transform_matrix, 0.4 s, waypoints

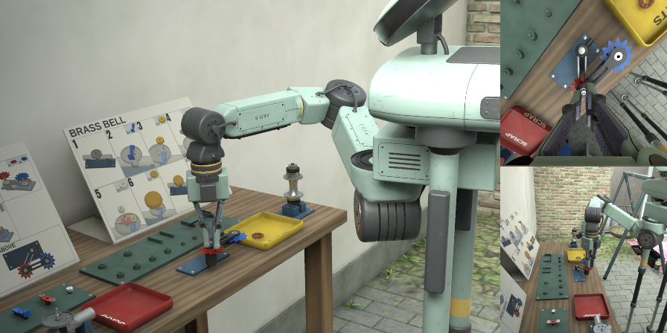R 594 22 79, 0 -1 -100, -86 -50 0, 6. Camera -90 1233 675, 41 -86 -30, -91 -42 -4
matrix: 0.502 -0.865 -0.001 0.594 -0.865 -0.502 -0.006 0.022 0.004 0.004 -1.000 0.079; gripper: 0.006

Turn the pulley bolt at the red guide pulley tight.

matrix: 0.398 -0.917 -0.002 0.594 -0.917 -0.398 -0.006 0.022 0.005 0.004 -1.000 0.079; gripper: 0.000
